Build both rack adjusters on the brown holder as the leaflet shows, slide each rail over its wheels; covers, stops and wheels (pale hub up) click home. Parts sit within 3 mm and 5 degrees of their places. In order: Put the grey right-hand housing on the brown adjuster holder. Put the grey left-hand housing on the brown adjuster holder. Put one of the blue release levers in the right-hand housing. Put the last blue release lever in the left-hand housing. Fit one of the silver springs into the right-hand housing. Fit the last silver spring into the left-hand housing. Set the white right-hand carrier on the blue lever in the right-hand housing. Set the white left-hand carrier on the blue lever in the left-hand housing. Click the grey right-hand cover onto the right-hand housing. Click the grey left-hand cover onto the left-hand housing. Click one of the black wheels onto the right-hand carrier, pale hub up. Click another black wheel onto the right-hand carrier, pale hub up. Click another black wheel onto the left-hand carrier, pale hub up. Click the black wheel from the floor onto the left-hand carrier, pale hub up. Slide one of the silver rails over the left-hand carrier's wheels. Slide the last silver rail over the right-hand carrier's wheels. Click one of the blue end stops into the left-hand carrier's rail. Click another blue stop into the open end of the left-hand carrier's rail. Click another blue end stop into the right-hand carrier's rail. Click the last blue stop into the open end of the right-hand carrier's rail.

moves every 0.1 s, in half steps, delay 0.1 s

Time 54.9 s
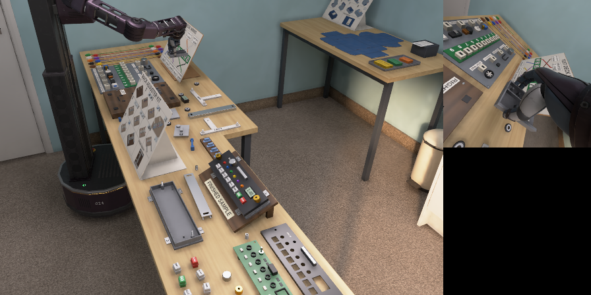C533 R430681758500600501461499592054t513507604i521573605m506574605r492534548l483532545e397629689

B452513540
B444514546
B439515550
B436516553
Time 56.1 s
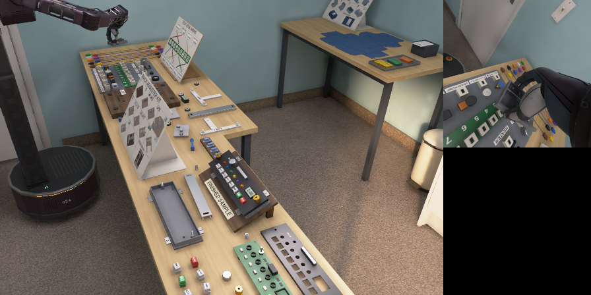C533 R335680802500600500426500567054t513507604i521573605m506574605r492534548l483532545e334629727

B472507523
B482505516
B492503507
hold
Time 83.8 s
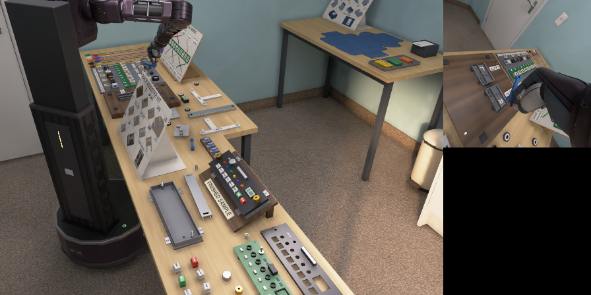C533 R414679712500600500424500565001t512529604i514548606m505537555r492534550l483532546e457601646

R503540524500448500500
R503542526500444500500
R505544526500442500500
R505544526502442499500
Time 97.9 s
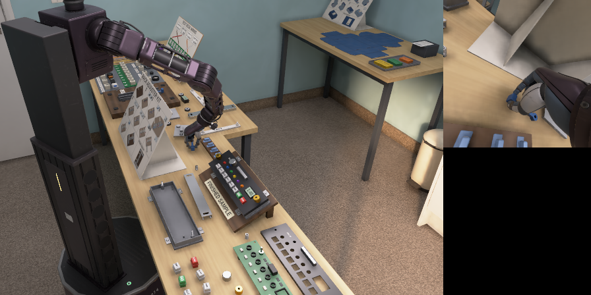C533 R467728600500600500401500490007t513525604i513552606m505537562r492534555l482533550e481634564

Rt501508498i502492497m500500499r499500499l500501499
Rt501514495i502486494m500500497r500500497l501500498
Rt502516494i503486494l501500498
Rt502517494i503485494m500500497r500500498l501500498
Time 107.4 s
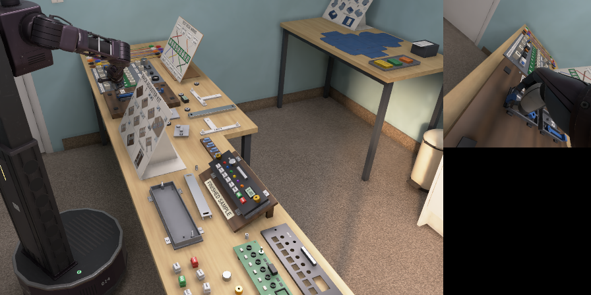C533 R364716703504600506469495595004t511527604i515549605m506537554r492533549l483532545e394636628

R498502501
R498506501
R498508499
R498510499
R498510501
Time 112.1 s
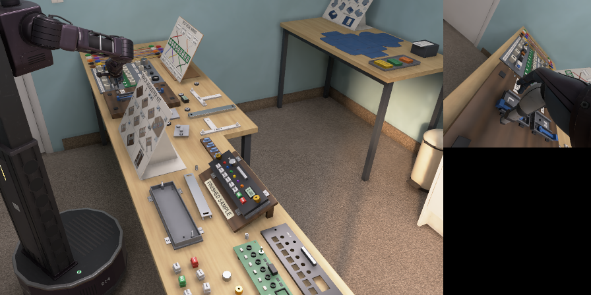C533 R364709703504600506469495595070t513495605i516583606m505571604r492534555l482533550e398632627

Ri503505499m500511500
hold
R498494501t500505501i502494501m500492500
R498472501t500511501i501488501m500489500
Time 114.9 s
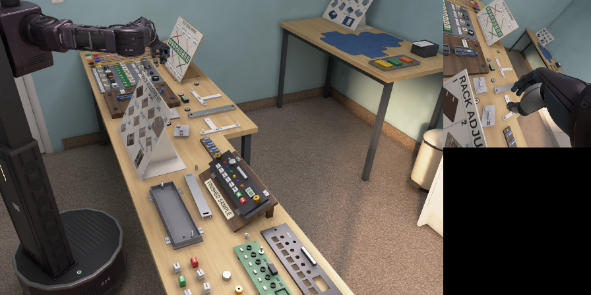C533 R438650633501600501556499583021t513523605i520556606m505556605r492534556l482533550e425598546

R572544432498526501500
R551558453498518501500
R531564471498512501500
R513554486499506498500
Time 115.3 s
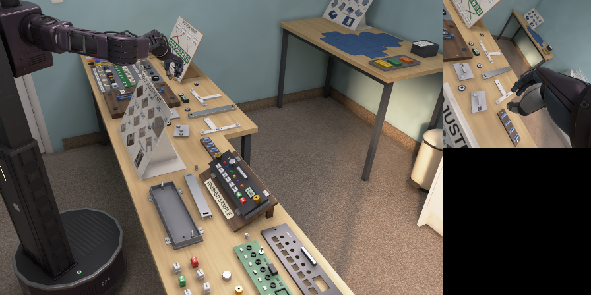C533 R449659622500600500567500574021t513523605i520556606m505556605r492534556l482533550e422600540

R503540495
R498520501
R498508501
hold
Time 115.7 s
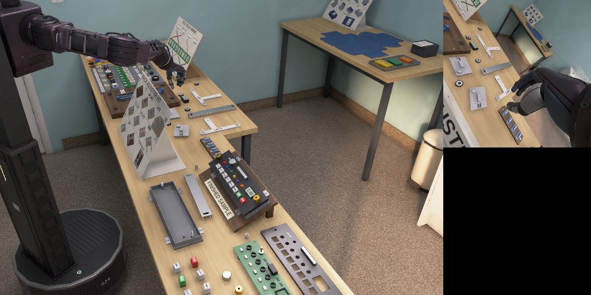C533 R451667621501600500568499573021t513523605i520556606m505556605r492534556l482533550e422602540

hold
hold
B500496496
B500488491
B500480484
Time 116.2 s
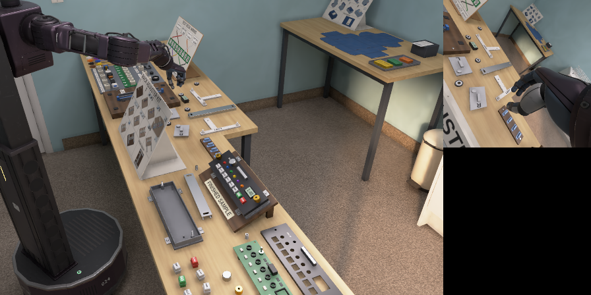C533 R451667620501600500568499573021t513523605i520556606m505556605r492534556l482533550e423602540

B500473478
B500466473
B499459468
B499455463
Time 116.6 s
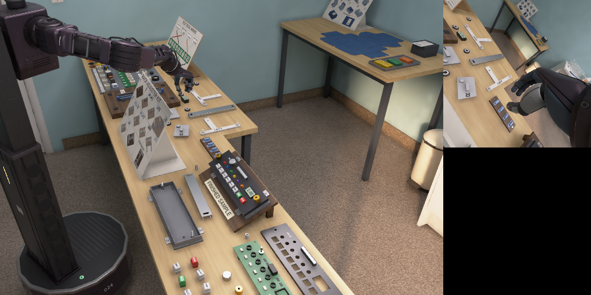C533 R462667604501600500573499568021t513523605i520556606m505556605r492534556l482533550e428602526

B499450459
B499446457
B498443454
R498498501 B498442452
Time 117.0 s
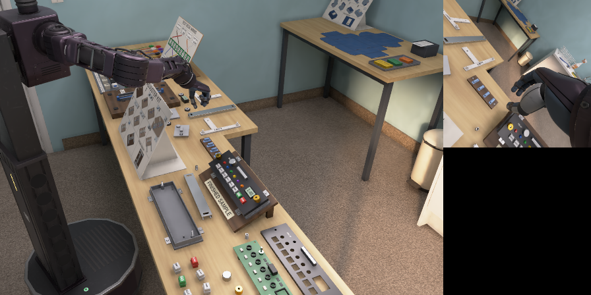C533 R482667568501600500581499558021t513523605i520556606m505556605r492534556l482533550e439602490

B498442453
B498442453
B499445455
B499447457
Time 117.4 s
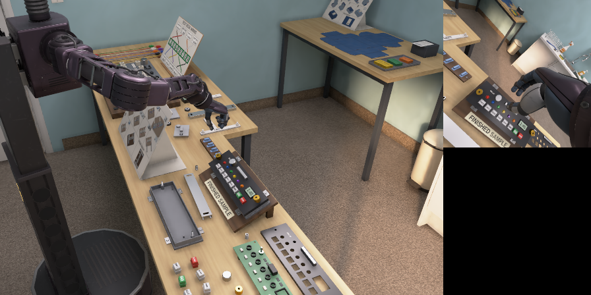C533 R497667527501600500589499546021t513523605i520556606m505556605r492534556l482533550e443602458

B499451461
B499456464
B499462469
B499468474
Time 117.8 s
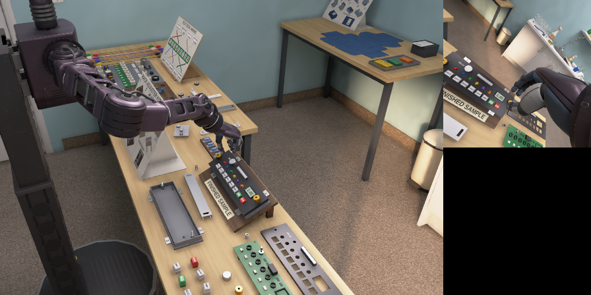C533 R505667493501600500594499535021t513523605i520556606m505556605r492534556l482533550e444602432

B500475479
B500482485
B500490492
hold
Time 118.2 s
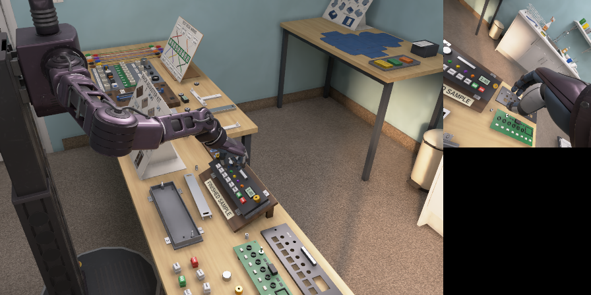C533 R507667477501600500595499530021t513523605i520556606m505556605r492534556l482533550e443602422

hold
hold
hold
hold
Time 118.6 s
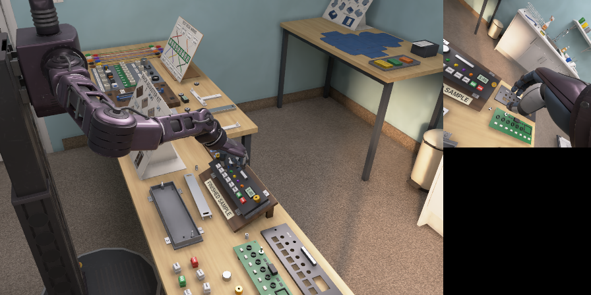C533 R507666477501600499595499530021t513523605i520556606m505556605r492534556l482533550e443602421

hold
hold
hold
R506518498500502500500
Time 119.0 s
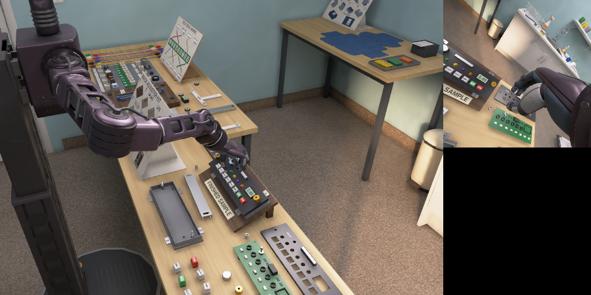C533 R507667476501600500595499530021t513523605i520556606m505556605r492534556l482533550e443602421

R514540492500504500500
R523564485500508500500
R529580484500510500500r500500499
R534596480500512500500
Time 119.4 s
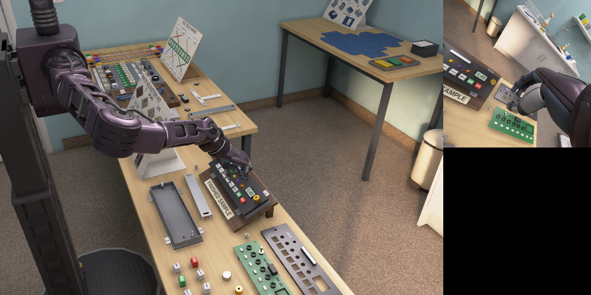C533 R510674475501600500596499527021t513523605i520556606m505556605r492534556l482533550e445603423

R536602480500512500500
R534598480500512500500
R532594481500512500500
R525582485499510498500
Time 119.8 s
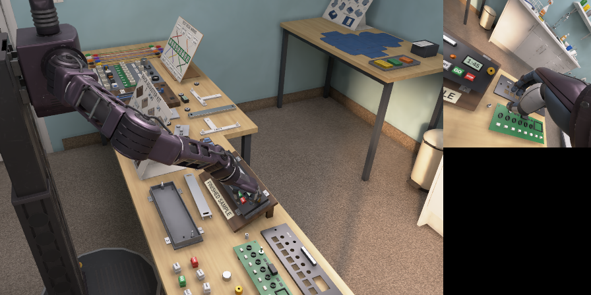C533 R518697470499600500598501518021t513522605i520556606m505556605r492534555l483533550e455613433

R518568489499506498500e521540538
R509552493
R502536499
R498518501500502500500
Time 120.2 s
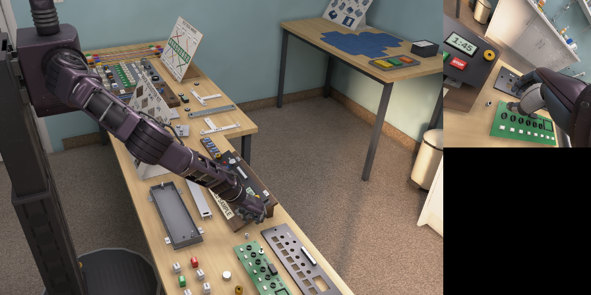C533 R521711467500600500599500514021t513522605i520556606m505556605r492534555l482533550e458620439

R498506501
hold
hold
hold
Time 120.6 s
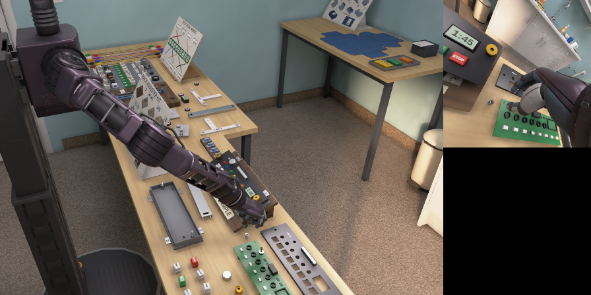C533 R522713467500600500599500514021t513522605i520556606m505556605r492534555l483533550e458621439

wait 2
R491510513
R486524523
R482542526
R485554521499498498500
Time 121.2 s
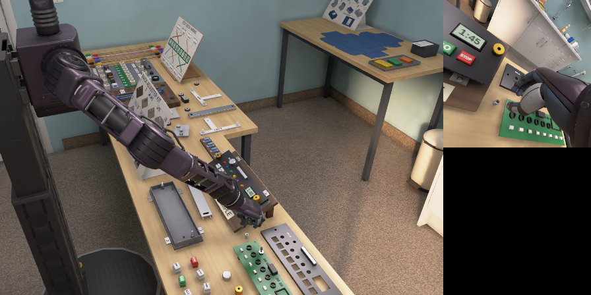C533 R520716470500600500599500514021t513522605i520556606m505556605r492534555l483533550e458623440

R491554513
R495542505
R498528501
R498516501
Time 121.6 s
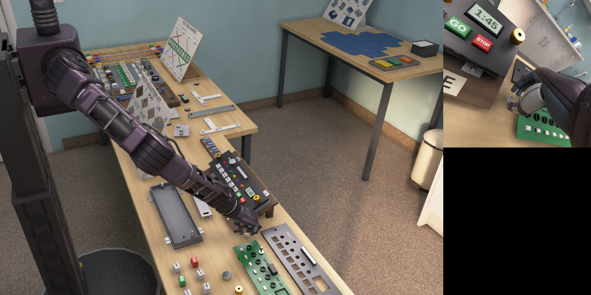C533 R518726472500600500599500515021t513522605i520556606m505556605r492534555l483533550e457632445

hold
R499500502
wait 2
Rt500505500i500494500m500495500
hold
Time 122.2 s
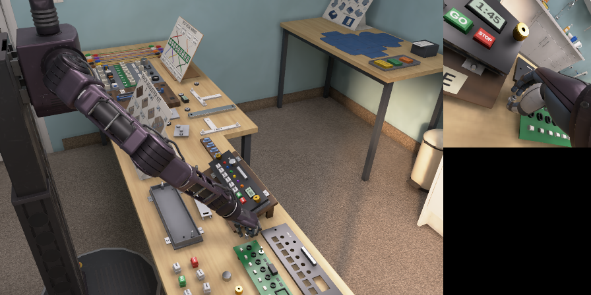C533 R519728472500600500599500515021t513523605i520556606m505556605r492534555l483533550e457634446

Rt500505500i500494500m500495500
Rt500505500i500494500m500495500
Rt500505500i500494500m500495500
Rt500505500i500493500m500495500
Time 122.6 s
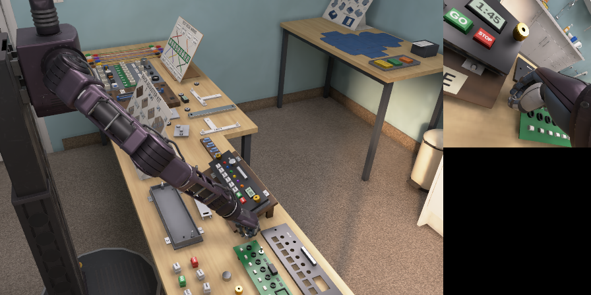C533 R519728472500600500599500515007t513529605i520548606m505549605r492534555l483533550e457634446

Rt500501500i500497500
Rt500506498i499497499m500498499
Rt501511496i498495498m500497498r500500498l500500498
Rt501513495i498495497m500496497
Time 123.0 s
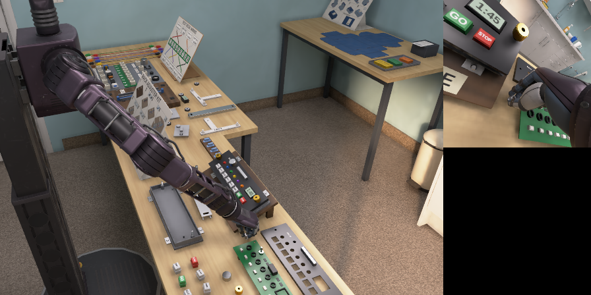C533 R519728472500600500599500515004t513530605i520545606m505547606r492534555l482533550e457634446

Rt501511496i498494497r500500497l501500498
Rm500495497l501500498
Rr500500498
Rt502510497r500500498l500500498
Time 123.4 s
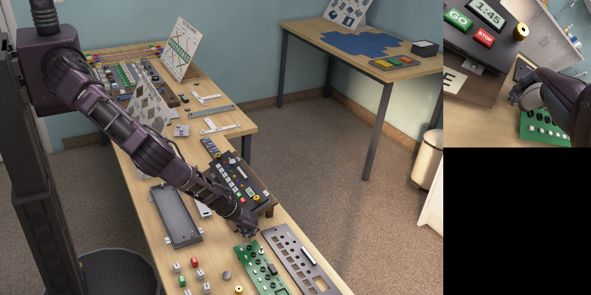C533 R519728472500600500599500515003t512531604i520545606m505548605r492534552l483533548e457634446

hold
Ri499494498r500500498l500500498
hold
Ri499495498m499496498r500500498l501499500
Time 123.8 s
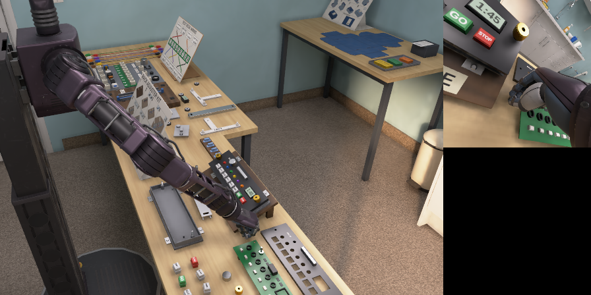C533 R519728472500600500599500515003t512531604i520545606m506548605r492534550l482533545e457634446

hold
hold
hold
Rt501509497i499496499
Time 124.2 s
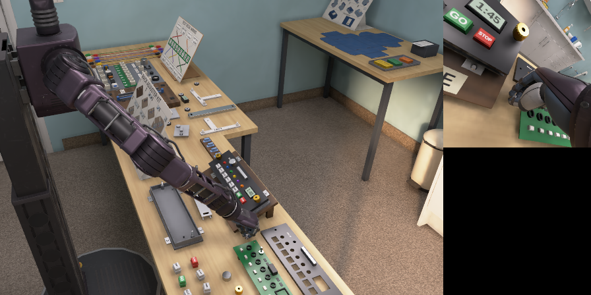C533 R519728472500600500599500515002t513532604i520545605m505548605r492533549l483532545e457634446

hold
hold
hold
hold
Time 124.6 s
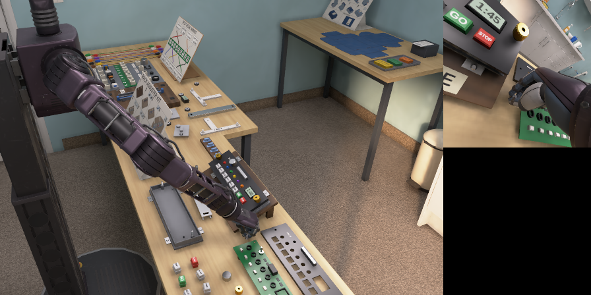C533 R519728472500600500599500515002t513532604i521545606m505548605r492533549l483532545e457634446

hold
R498474501
R499446502
R500416506500502500500
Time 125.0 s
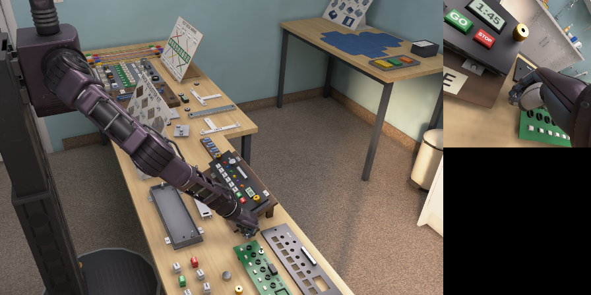C533 R519725472500600500599500514002t513532604i521545606m505548605r492533549l483532545e457630443

R497400513500504500500e504430462
R495384528500506500500e500426463
R493378541499510498500e498436469
R492378554501512498500e498446480
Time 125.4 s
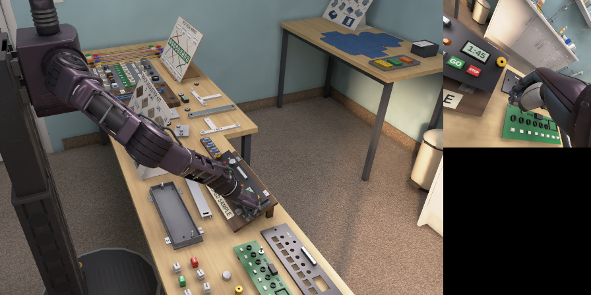C533 R518703476501600500599499511002t513533604i521545606m505548605r492533549l483532545e457616436

R495382564501514498500
R495390570499516498500
R494400568499516498500
R494412562499514498500
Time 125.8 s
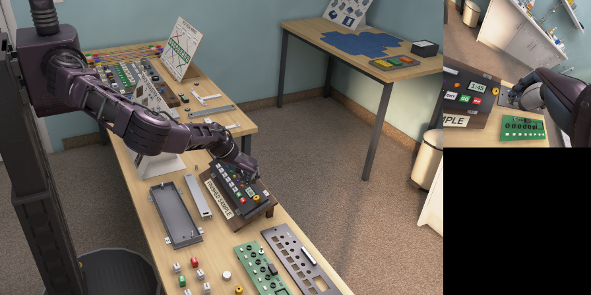C533 R517680489504600500600496500002t513533604i521545606m505548605r492533549l483532545e459609436

R496426551499512498500
R496446538499508498500
R497462528499506498500
R498478515
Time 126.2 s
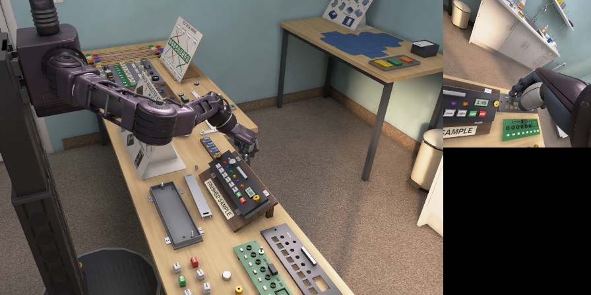C533 R517666498505600499600495493002t513533604i521545606m505548605r492533549l483532545e462606440

hold
hold
hold
B500502502
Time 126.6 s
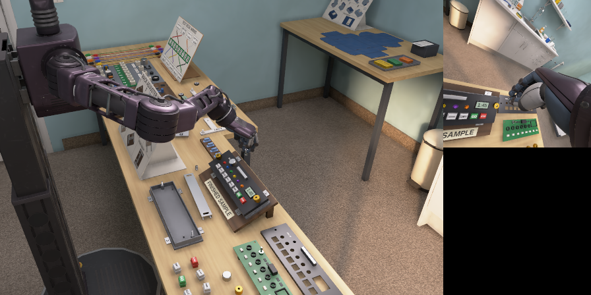C533 R517664499505600499600495492002t513533604i521545606m505548605r492533549l483532545e463606441

B501506508
B502512518
R498498507 B502519528
B502525537
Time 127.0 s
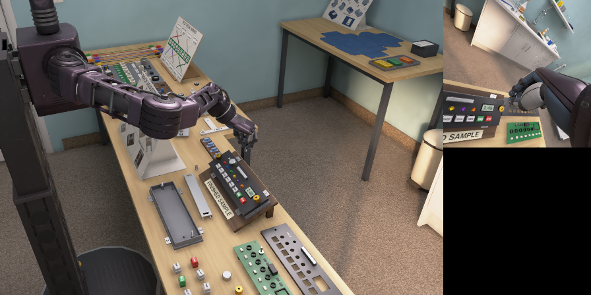C533 R516664511505600500600495497002t513533604i521545606m505548605r492533549l483532545e465606451

B503531545
B503537553
B503542560
B504546566
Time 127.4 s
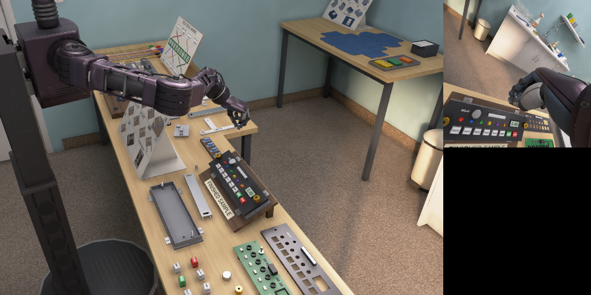C533 R511664543505600500599495510002t513533604i521545606m505548605r492533549l483532545e468606472

B504550571
B504553576
B503555580
B503556581
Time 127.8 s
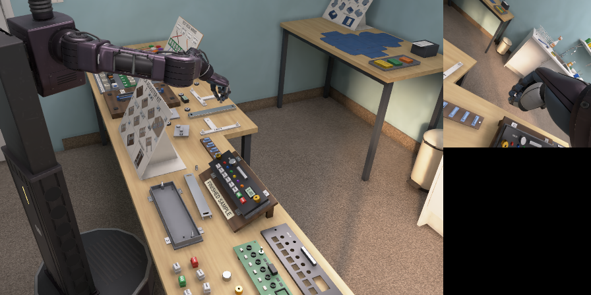C533 R494664594505600501595495531002t513533604i521545606m505548605r492533549l483532545e467606513

B503558582
B503557581
B503556580
B504554578
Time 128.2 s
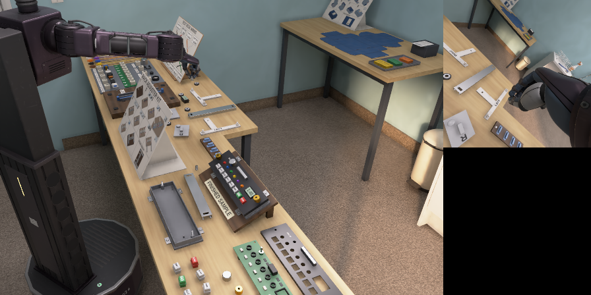C533 R456664651505600503583495556002t513533604i521545606m505548605r492533549l483532545e450606571

B504551574
B503548570
B503544564
B503539557
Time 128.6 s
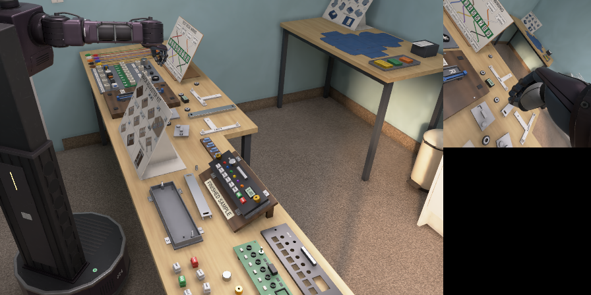C533 R417664686504600504569495572002t513533604i521545606m505548605r492533549l483532545e428606607

B503535550
B503530542
B503523533
B502516524
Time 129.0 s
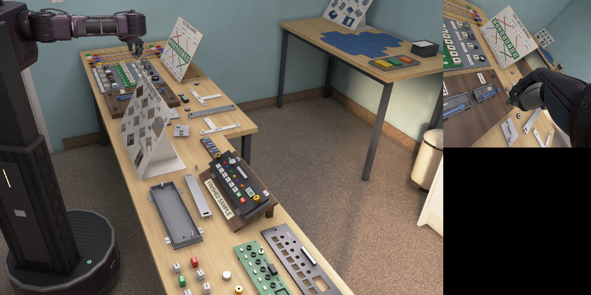C533 R390664703504600504560495580002t513533604i521545606m505548605r492533549l483532545e411606626

B501510515
hold
hold
hold
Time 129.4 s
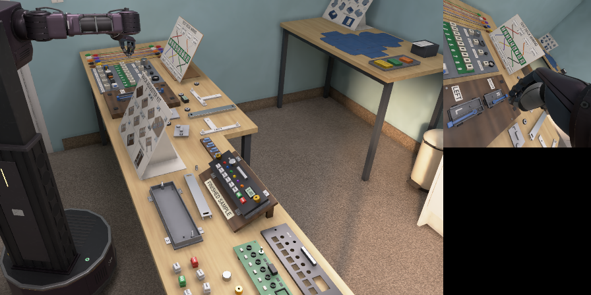C533 R385664706503600504557495582002t513533604i521545606m505548605r492533549l483532545e408606630

hold
hold
hold
hold
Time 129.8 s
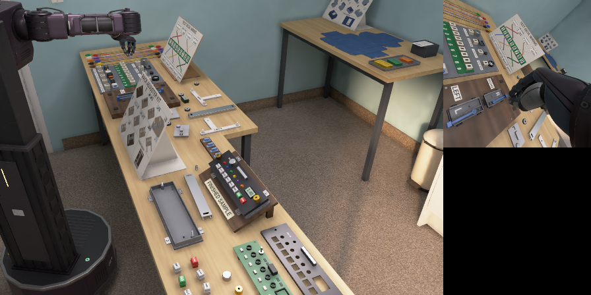C533 R385664706503600504557495582002t513533604i521545606m505548605r492533549l483532545e408606630

hold
R502520506
R507544517
R511570526
R514586534502502499500
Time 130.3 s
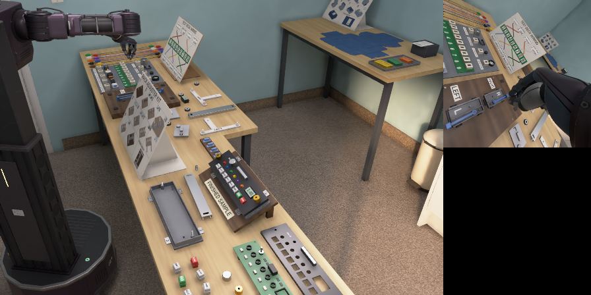C533 R386670708503600504557495582002t513533604i521545606m505548605r492533549l483532545e406610633

R517600539
R520608540e462550542
R518610536e456550543
R515602533501502498500e451556539
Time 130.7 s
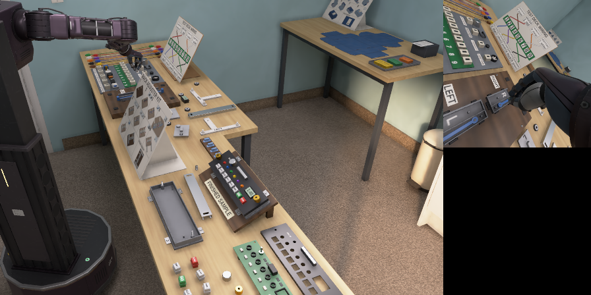C533 R390689716503600504558495581002t513533604i521545606m505548605r492533549l483532545e401617639

R511590524
R506576515
R502558506
R498542501
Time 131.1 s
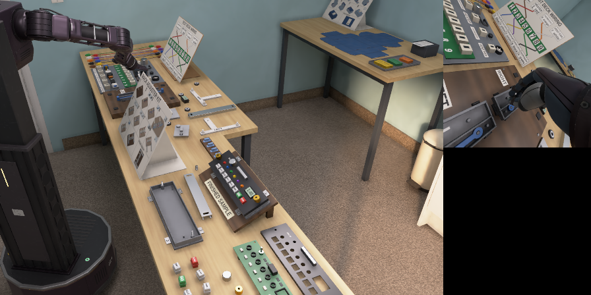C533 R393709721504600504559495581002t513533604i521545606m505548605r492533549l483532545e391628645

R498522499
hold
hold
hold
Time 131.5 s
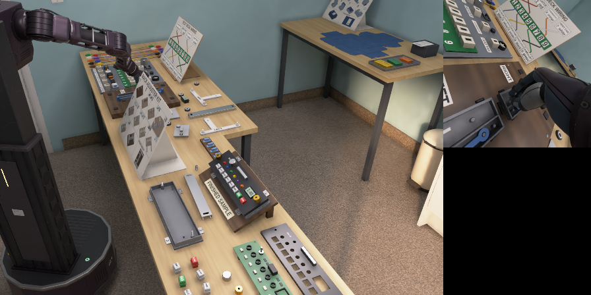C533 R393715721504600505559494581002t513533604i521545606m505548605r492533549l483532545e387632646

hold
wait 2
R505498488
R512498478
R516500475501502502500
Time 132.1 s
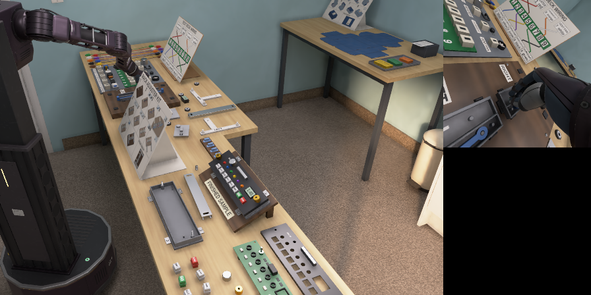C533 R394715720504600505559494581002t513533604i521545606m505548605r492533549l483532545e388632646

R516502477
R508504485
R502506493
hold
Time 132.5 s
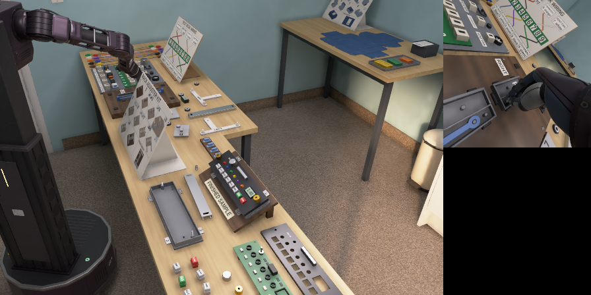C533 R397715716503600505560494580002t513533604i521545606m505548605r492533549l483532545e392632642

hold
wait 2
R498502499
R498506499
R498508499
